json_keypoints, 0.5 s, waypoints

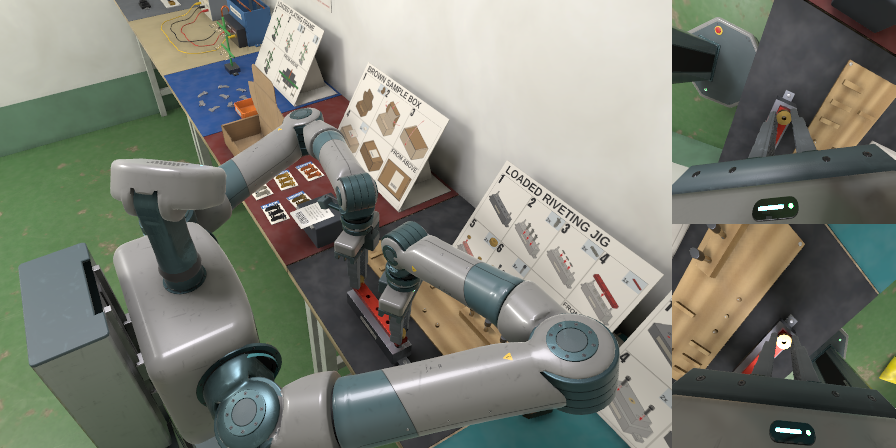R 420 -94 908, 0 0 -100, -84 -55 0, 25. L 422 79 910, 0 0 -100, 84 54 0, 25. Base. Camera 28 -600 1804, 33 66 -68, 87 -49 -4
{"right": {"points": [420.7, -93.9, 1027.8, 439.2, -81.3, 907.8, 401.6, -106.0, 907.8]}, "left": {"points": [422.2, 78.9, 1029.9, 441.0, 91.0, 909.9, 403.3, 66.5, 910.0]}, "base": [0.0, 0.0, 0.000]}

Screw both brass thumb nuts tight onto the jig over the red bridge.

{"right": {"points": [421.0, -93.9, 1027.8, 422.3, -64.0, 907.8, 419.6, -123.9, 907.8]}, "left": {"points": [422.7, 77.3, 1029.8, 424.0, 107.4, 909.8, 421.2, 47.4, 909.8]}, "base": [0.0, 0.1, 0.000]}
